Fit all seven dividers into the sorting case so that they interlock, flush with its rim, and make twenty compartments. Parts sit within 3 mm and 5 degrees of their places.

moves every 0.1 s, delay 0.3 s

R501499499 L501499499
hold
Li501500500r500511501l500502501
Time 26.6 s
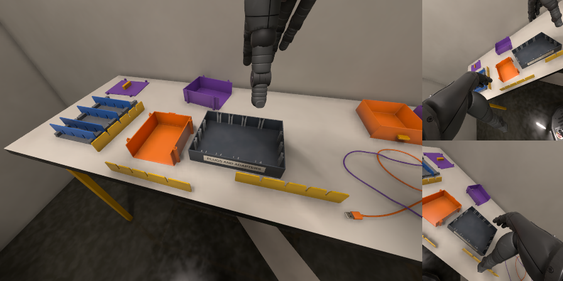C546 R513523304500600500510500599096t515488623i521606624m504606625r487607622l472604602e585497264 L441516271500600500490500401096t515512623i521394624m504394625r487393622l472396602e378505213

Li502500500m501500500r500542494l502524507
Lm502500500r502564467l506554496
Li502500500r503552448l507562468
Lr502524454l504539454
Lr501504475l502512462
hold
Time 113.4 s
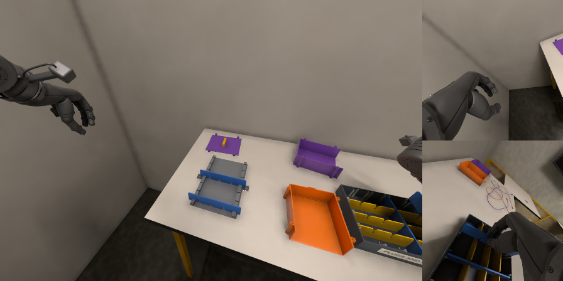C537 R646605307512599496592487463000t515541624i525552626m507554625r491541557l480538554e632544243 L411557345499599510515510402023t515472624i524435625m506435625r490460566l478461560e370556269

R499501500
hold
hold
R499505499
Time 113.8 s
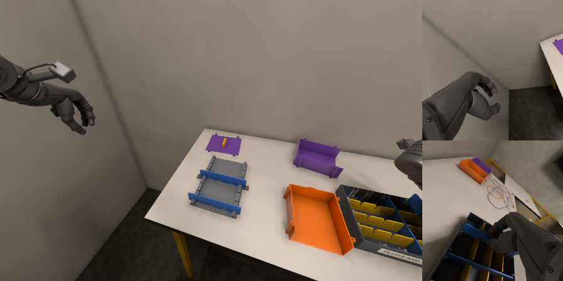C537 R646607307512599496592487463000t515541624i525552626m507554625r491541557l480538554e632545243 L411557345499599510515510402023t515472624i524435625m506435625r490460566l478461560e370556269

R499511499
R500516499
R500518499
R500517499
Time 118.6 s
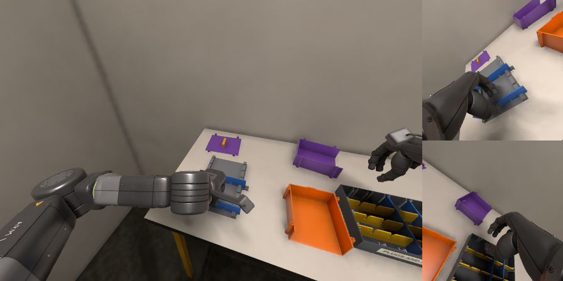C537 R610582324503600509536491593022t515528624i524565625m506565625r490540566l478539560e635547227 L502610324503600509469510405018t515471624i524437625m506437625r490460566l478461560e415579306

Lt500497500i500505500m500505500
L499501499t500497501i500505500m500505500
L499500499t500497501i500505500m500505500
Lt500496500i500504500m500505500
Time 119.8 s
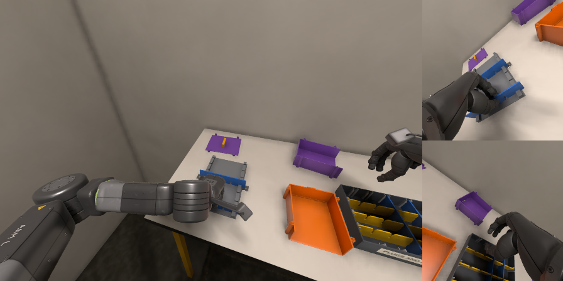C537 R610582324503600509536491593022t515528624i524565625m506565625r490540566l478539560e635547227 L501615324503600509469510405000t515461624i520449625m506449625r490460565l479461558e414583305

Li495521490r499500497l500500498
hold
Lr500500497l500499498
hold
Lr500499498l501502501
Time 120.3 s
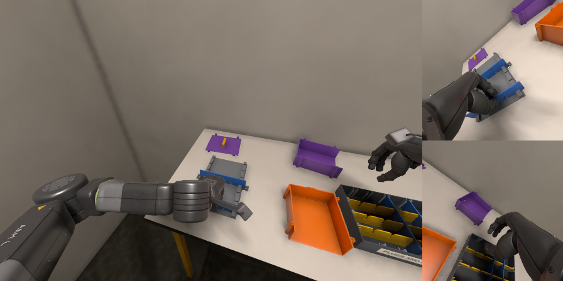C537 R610582324503600509536491593022t515528624i524565625m506565625r490540566l478539560e635547227 L501615324503600509469510405000t515461624i523450626m506449625r490460561l479461555e414583305

hold
hold
Ll501500500
Lr500500499
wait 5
L499490499
L499480499
L499468499
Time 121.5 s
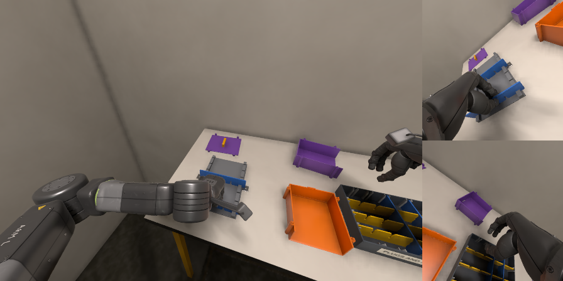C537 R610582324503600509536491593022t515528624i524565625m506565625r490540566l478539560e635547227 L501615324503600509469510405000t515461624i524450626m506449625r490459558l480462554e414583305

L499461499
L499462499e506483507
L499467499
L499476499
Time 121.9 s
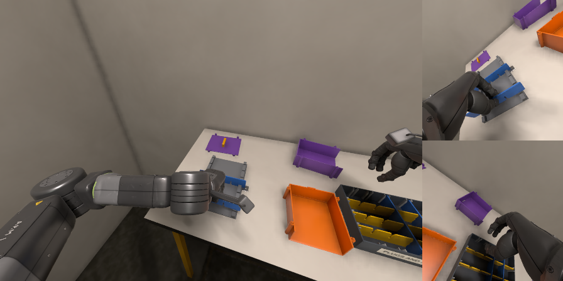C537 R610582324503600509536491593022t515528624i524565625m506565625r490540566l478539560e635547227 L501607324503600509469510405000t515461624i524450626m506449625r490459558l480462554e415579307

L499482500
L499491499
hold
hold
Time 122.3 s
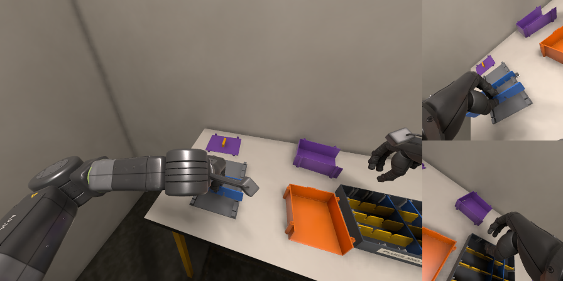C537 R610582324503600509536491593022t515528624i524565625m506565625r490540566l478539560e635547227 L501595324503600509469510405000t515461624i524450626m506449625r490459558l480462554e417572309

hold
B500498498
B500491493
B500482484
B501471476
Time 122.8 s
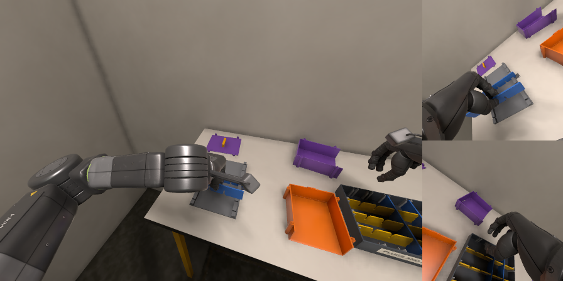C537 R610582324503600509536491593022t515528624i524565625m506565625r490540566l478539560e635547227 L501594324503600509469510405000t515461624i524450626m506449625r490459558l480462554e417571309

B501462468
B500455462
B500449456
B500444453
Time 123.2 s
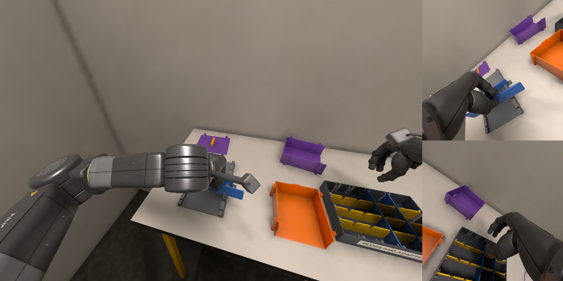C537 R610582324504600509536490593022t515528624i524565625m506565625r490540566l478539560e635547229 L502594324503600509469510405000t515461624i524450626m506449625r490459558l480462554e416571308

B500441450
B499440449
B499440448
B499442451
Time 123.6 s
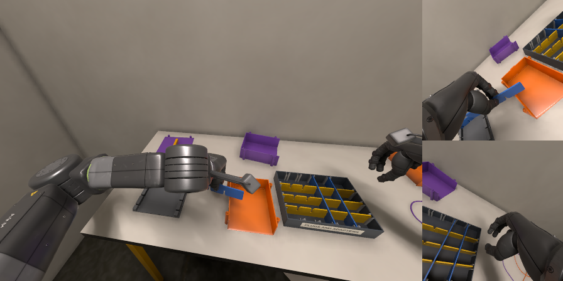C537 R610582324503600509536491593022t515528624i524565625m506565625r490540566l478539560e632547230 L502594324503600509469510405000t515461624i524450626m506449625r490459558l480462554e413571308

B500445453
B500451458
B500458464
B500465470
